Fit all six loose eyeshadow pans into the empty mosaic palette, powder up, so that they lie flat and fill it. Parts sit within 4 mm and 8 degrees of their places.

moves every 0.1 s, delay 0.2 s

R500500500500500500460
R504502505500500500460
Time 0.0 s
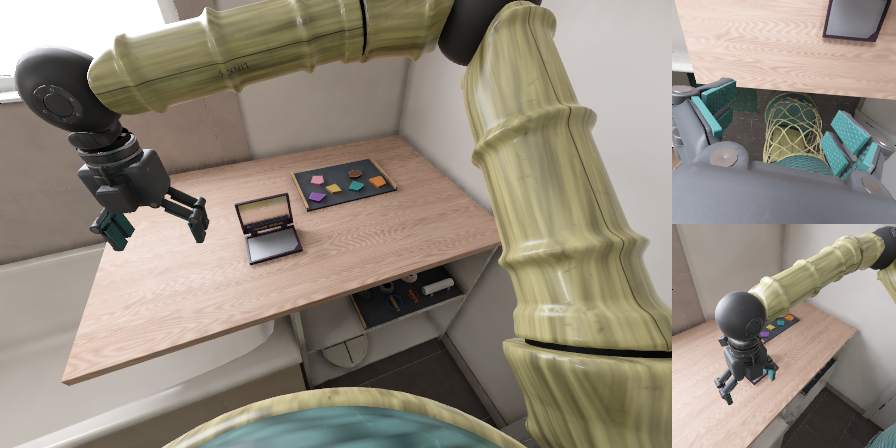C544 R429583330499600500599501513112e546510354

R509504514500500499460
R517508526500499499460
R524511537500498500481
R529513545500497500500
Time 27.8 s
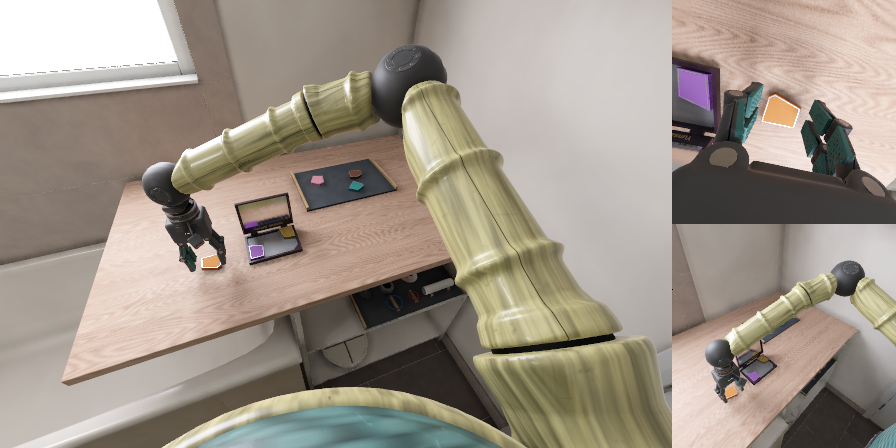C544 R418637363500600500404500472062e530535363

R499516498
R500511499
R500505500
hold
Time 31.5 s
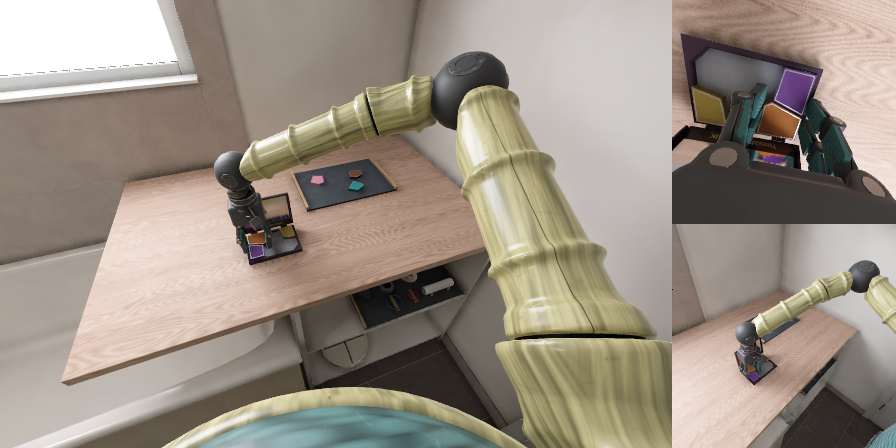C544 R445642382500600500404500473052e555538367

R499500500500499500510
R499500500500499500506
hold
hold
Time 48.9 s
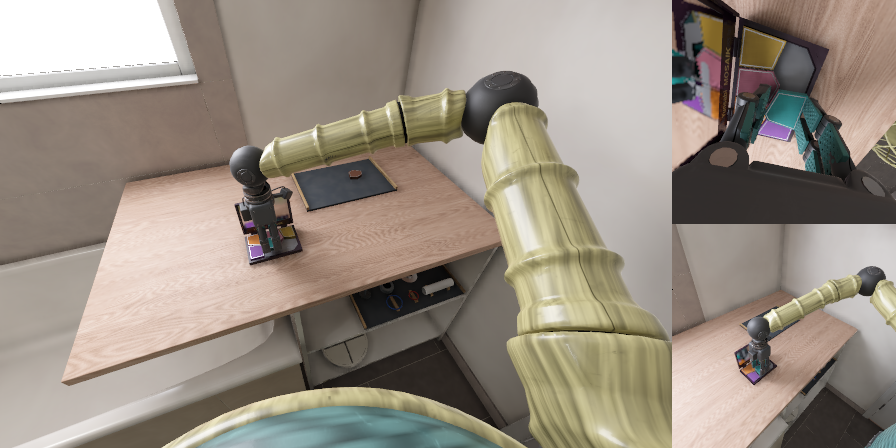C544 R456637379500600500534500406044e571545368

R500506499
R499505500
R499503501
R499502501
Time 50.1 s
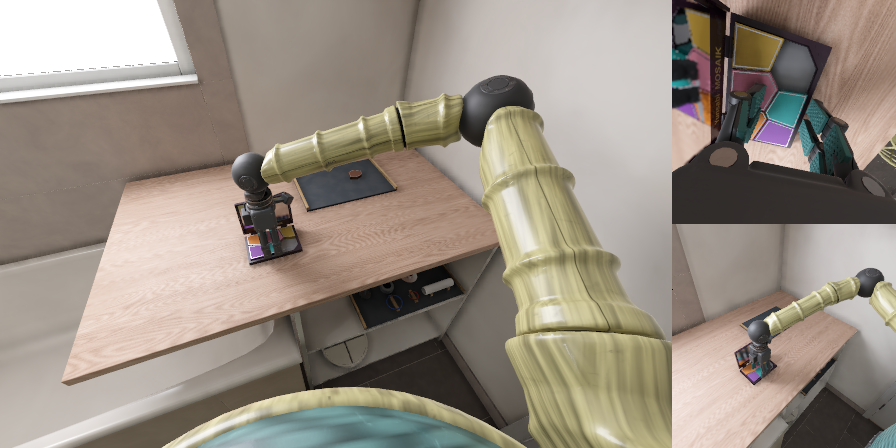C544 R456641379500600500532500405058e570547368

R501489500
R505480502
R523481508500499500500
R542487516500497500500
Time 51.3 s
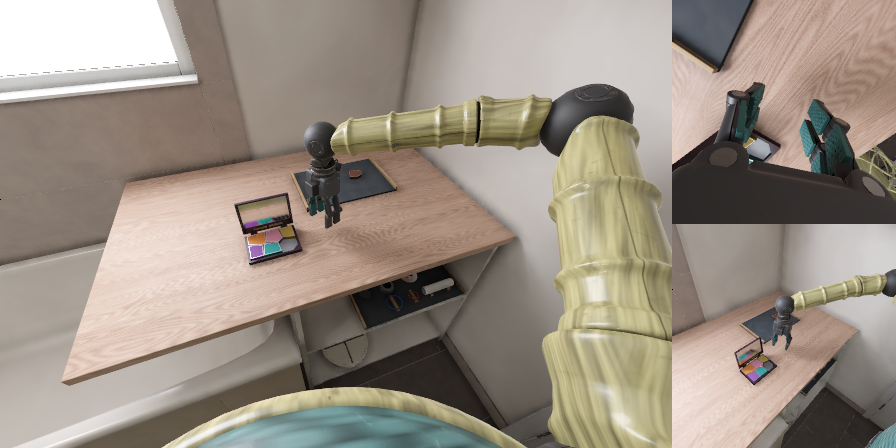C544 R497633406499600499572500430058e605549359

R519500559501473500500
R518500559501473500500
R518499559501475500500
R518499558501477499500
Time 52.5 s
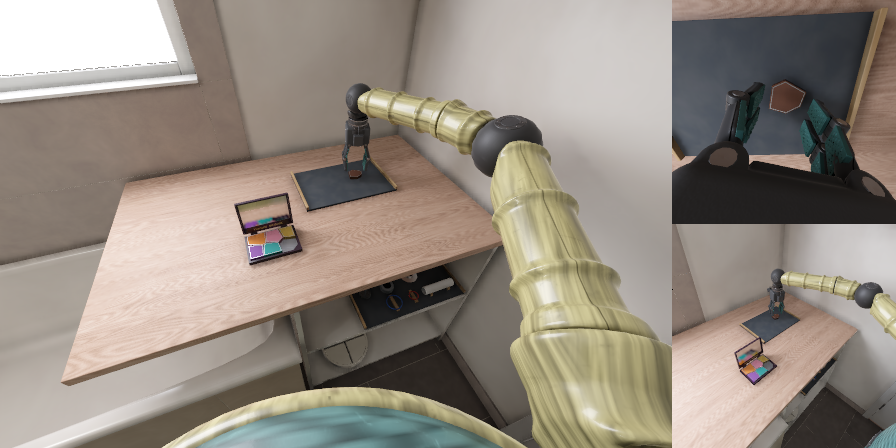C544 R521636472499600499600501502058e581564369

hold
hold
hold
R499499500
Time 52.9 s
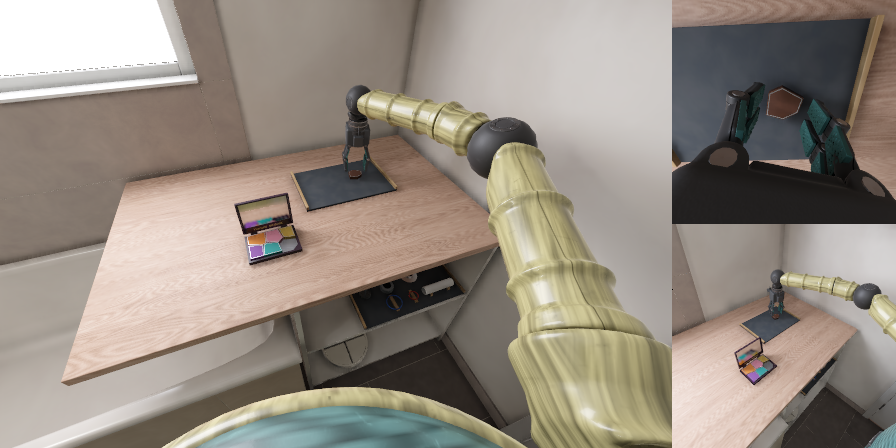C544 R521636473500600500600500501058e581564369

R498499500500499500500
R498499499
hold
hold
hold
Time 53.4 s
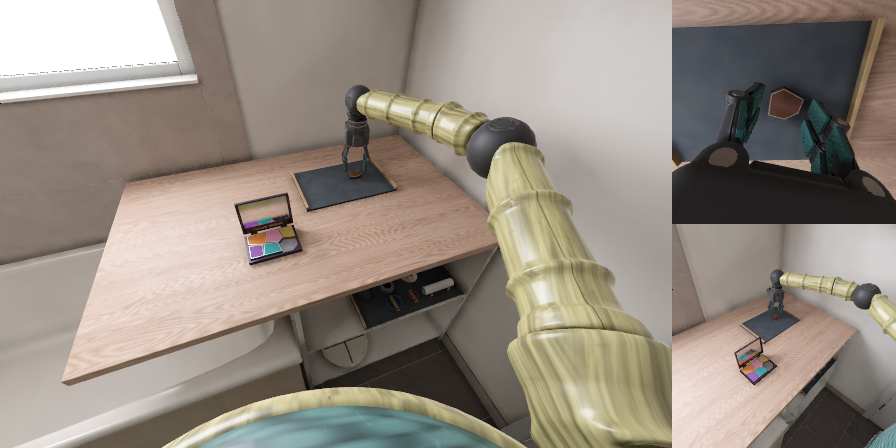C544 R520636473500600500600500502058e581564369

R500508500500501500500
R501515499
R501515499
R500510500
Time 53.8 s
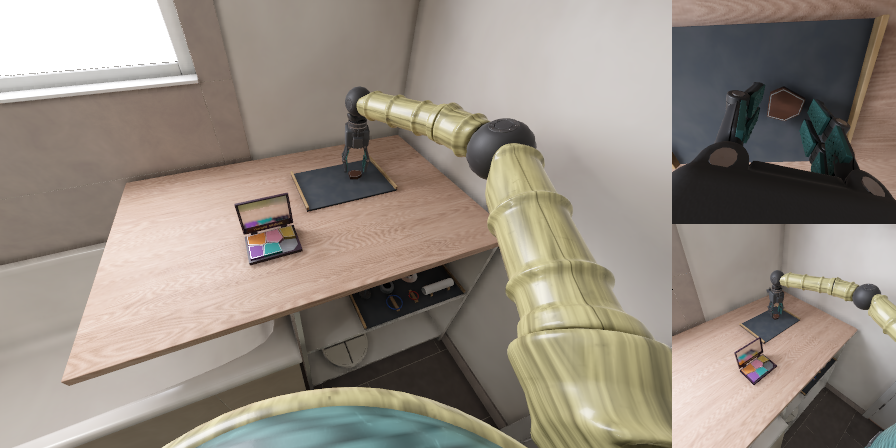C544 R521639472500600500600500502058e581566369

R499505499
hold
hold
hold
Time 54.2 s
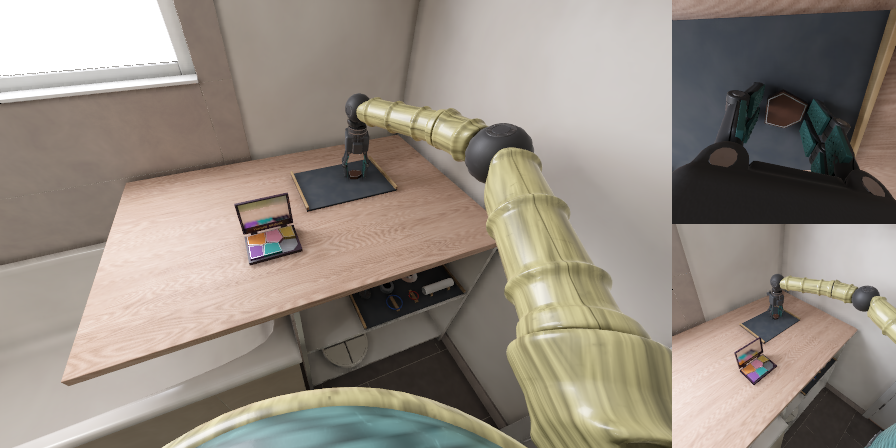C544 R521642472500600500600500501058e581567369

R500500500500500500460
R500500500500500500460
R499499500500500500460
R499499500500500500460
R500500500500500500490
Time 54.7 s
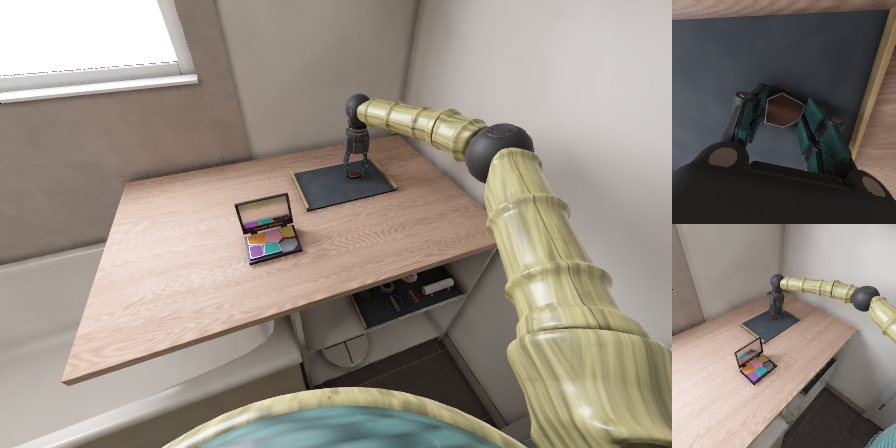C544 R521642472500600500600500501049e581567369

R500500500500500500490
R499493499500500500490
R499483497
R494479485500499499500
R485484465500497500500
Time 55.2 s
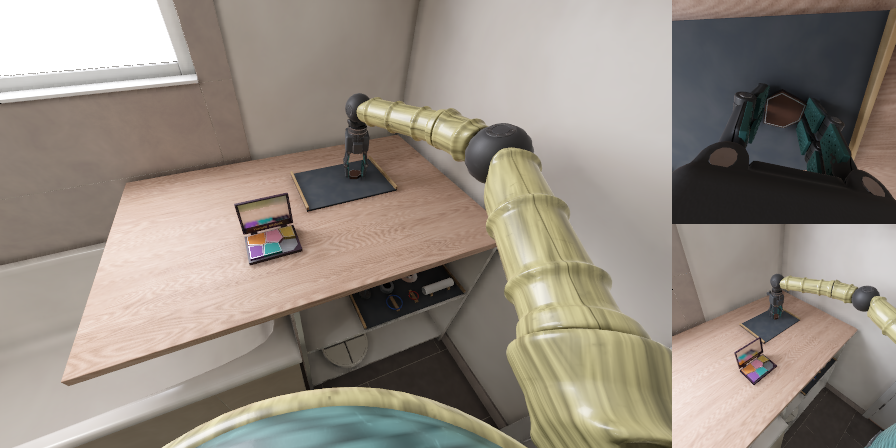C544 R521640472499600500600501502048e582566369

R479491451500495500500
R478497445499494500500
R475500441499493500500
R475501441499492500500e520495493
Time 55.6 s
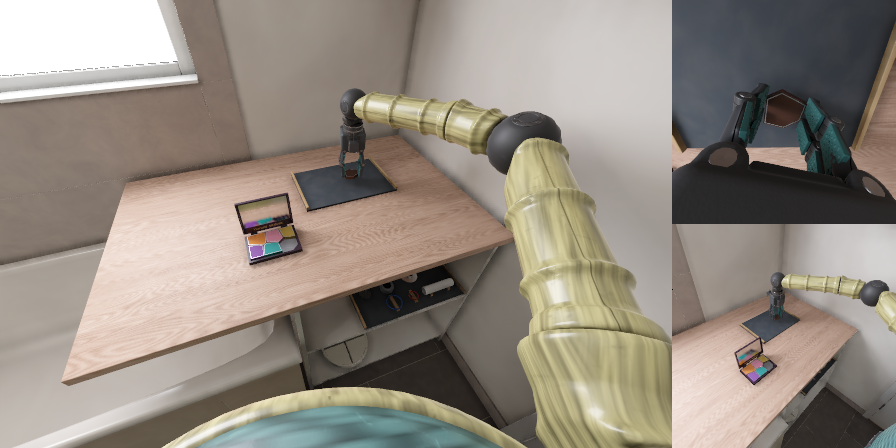C544 R514634457500600501600500507048e593559365

R475499441499492500500
R476500442498492501500
R475500441498492500500
R475500441499492500500
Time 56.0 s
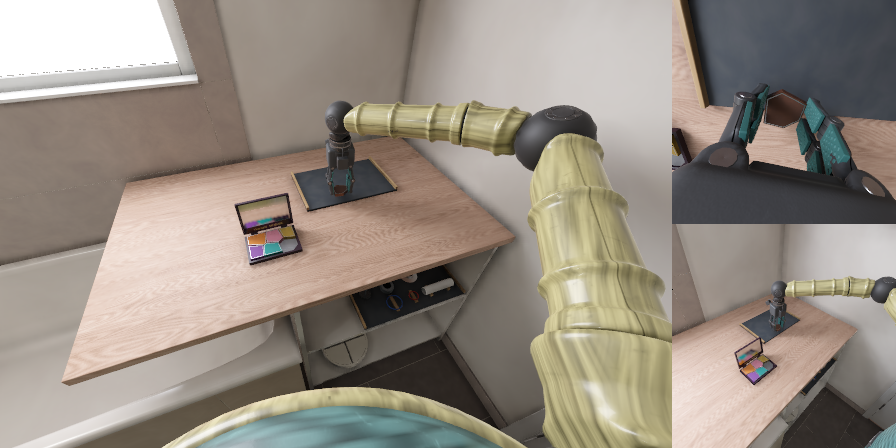C544 R503635431500600501598500518048e601556362

R474500441499493500500
R474500443499494500500
R469501445499495500500e488499504
R462500449499497500500
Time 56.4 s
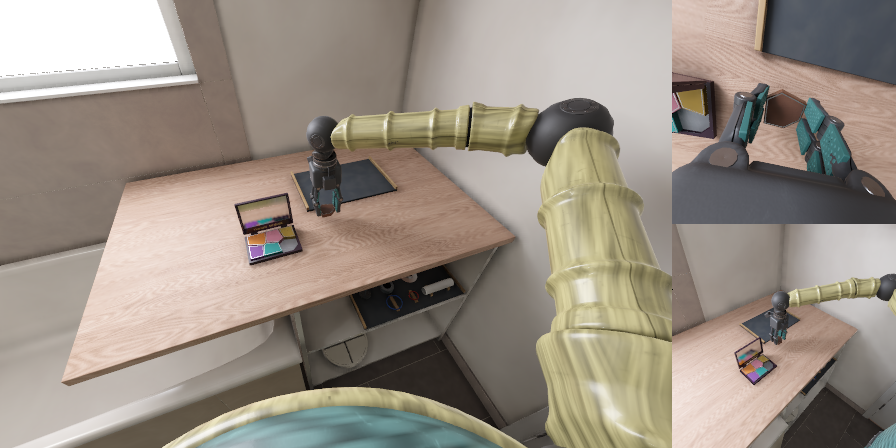C544 R493634409500600501596500528048e602553362

R457501459499498500500
R456501473
R463505484
R478508493
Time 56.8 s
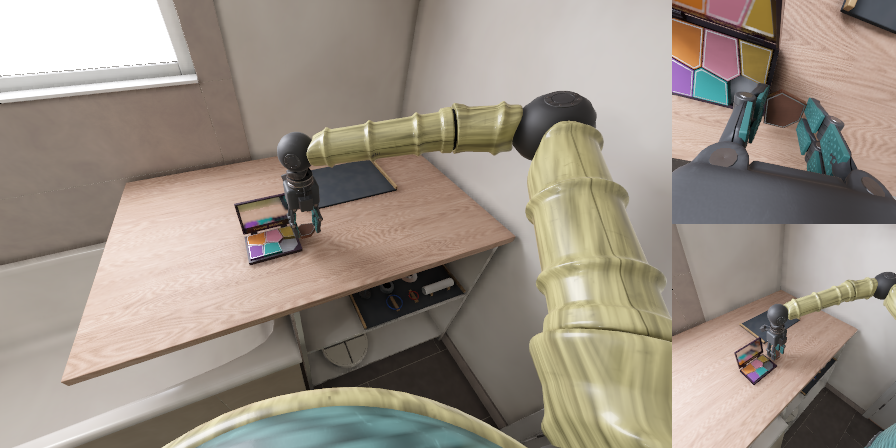C544 R475634386500600501594499533048e589551366

R490508497
hold
hold
hold
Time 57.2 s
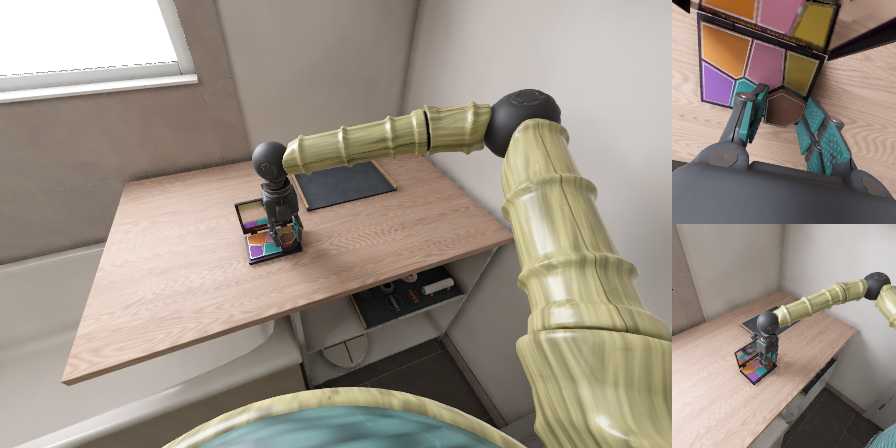C544 R467637383500600500594500533048e582552367

R501502500500499500500
R502505500500498500500
R501506500500498500500
R500505500
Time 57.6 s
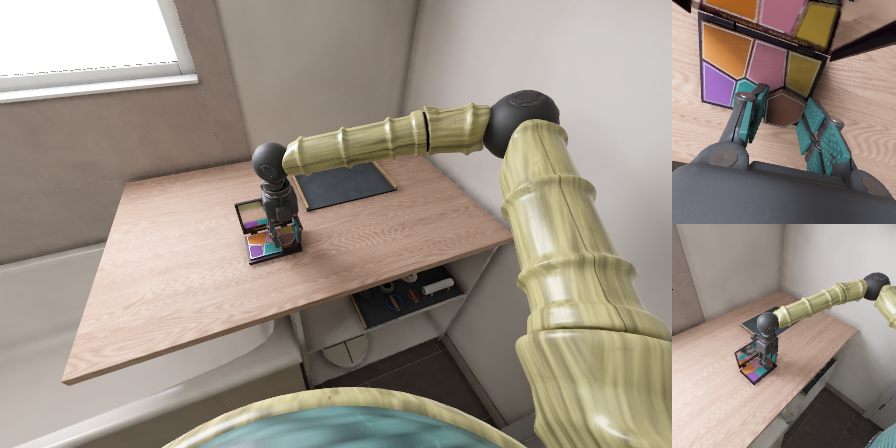C544 R467638383500600500594500534048e583553367

R499504500
R498503501
R499502501
R499502500
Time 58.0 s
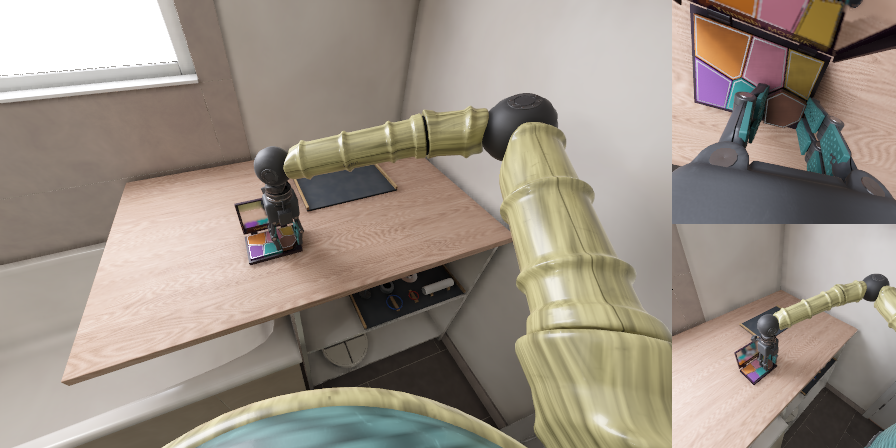C544 R467640383500600500594500535048e582554367

hold
hold
hold
R500500499500500500526
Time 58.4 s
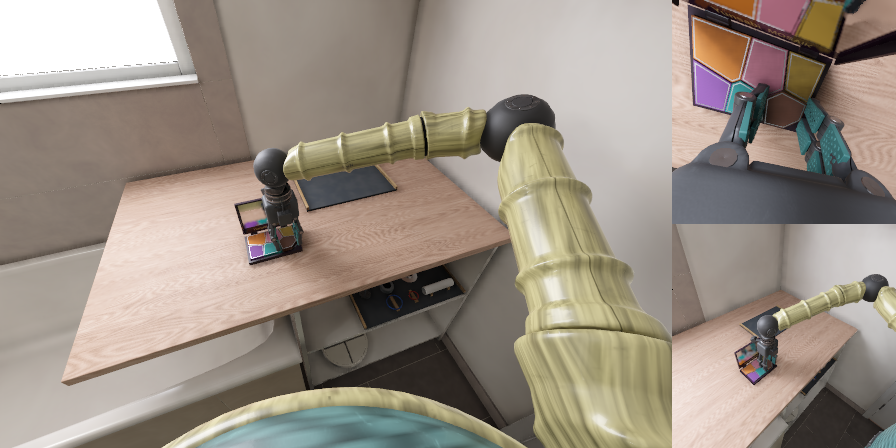C544 R467641384500600500594500535048e582554368

hold
hold
hold
R500495500
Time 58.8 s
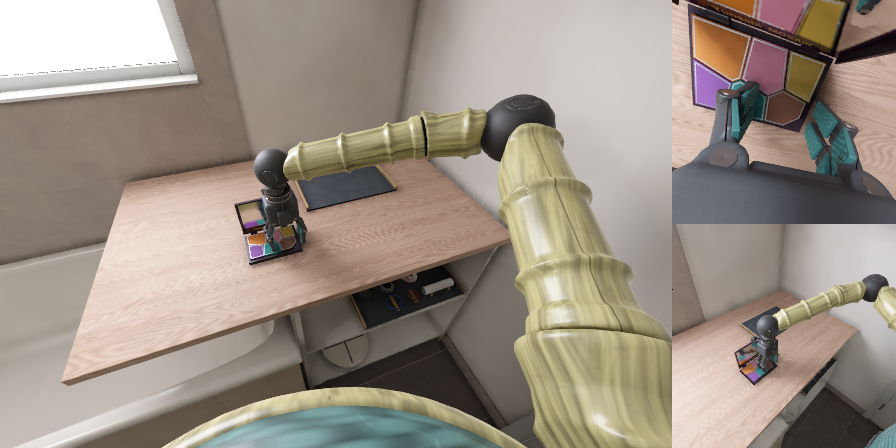C544 R467641383500600500594500535075e582554368

R500487500
R498475499
R496465498
R491459496e496482497
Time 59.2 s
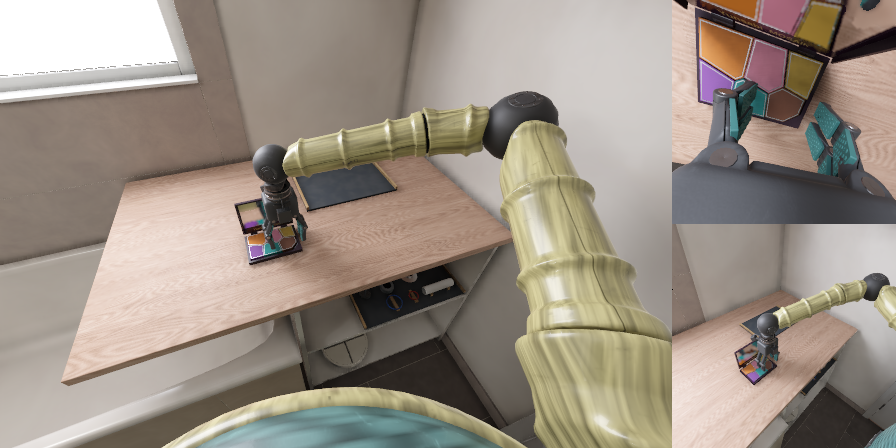C544 R466635383500600500594500535075e583551367

R485456495
R480458493
R478461491
R482469492
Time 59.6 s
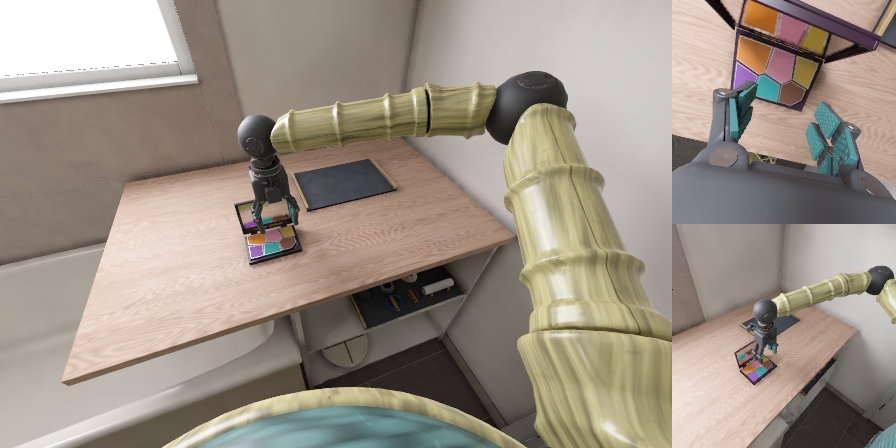C544 R460617381500600500594500535075e579542365

R487477495
R493488497
R496495499
hold
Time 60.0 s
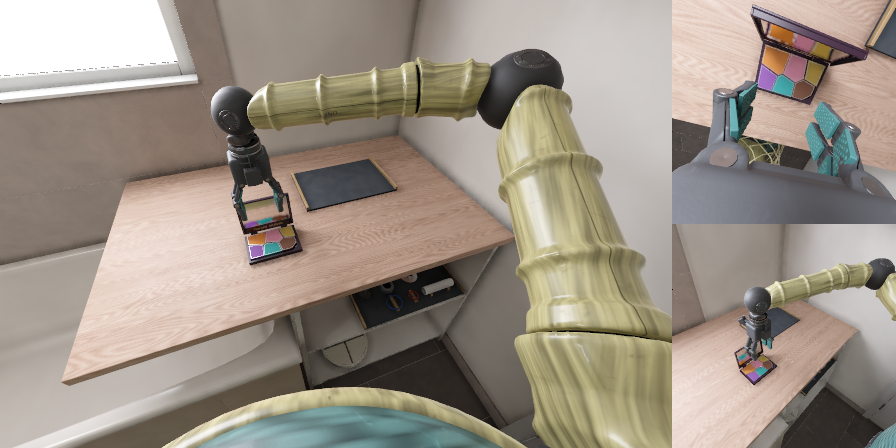C544 R455607379500600500594500535075e573536365

hold
hold
hold
hold
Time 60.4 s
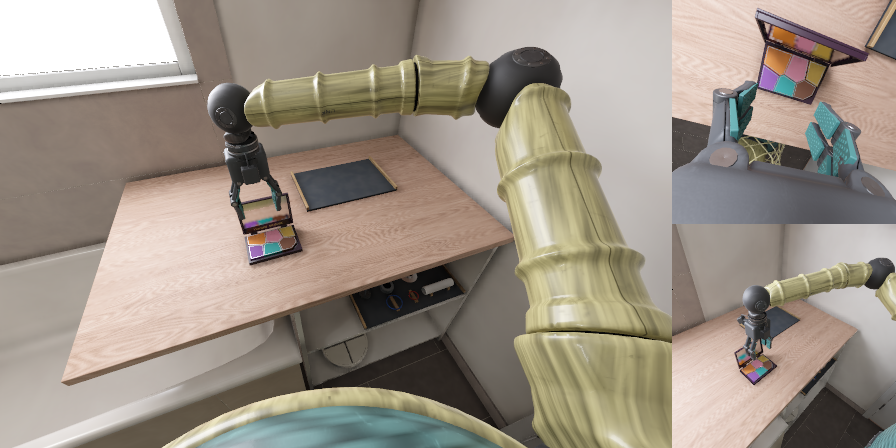C544 R454606379500600500594500535075e573536365

hold
hold
hold
hold
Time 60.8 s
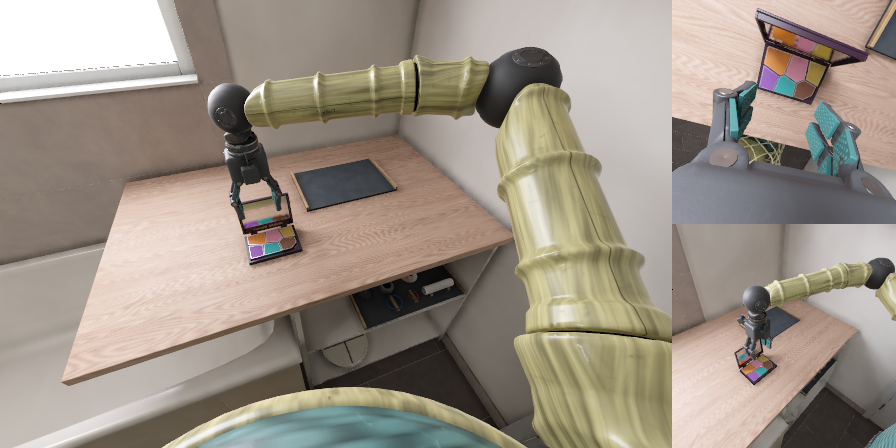C544 R454606379500600500594500535075e573536365

hold
hold
hold
hold
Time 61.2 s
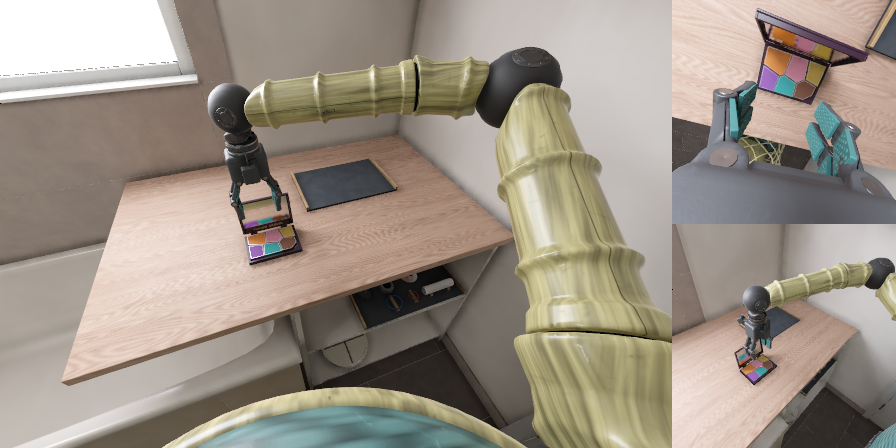C544 R454606379500600500594500535075e573536365

done
